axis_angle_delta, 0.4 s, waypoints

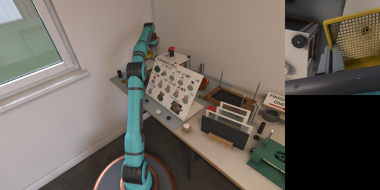R 685 680 175, -1 0 -100, -48 88 0, 3. Base. Camera -16 -495 754, 33 73 -60, 85 -51 -15

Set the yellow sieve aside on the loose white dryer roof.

position: 5.0 3.2 -4.6; rotation: -0.01 0.00 -1.00 22.5; gripper: 0.4
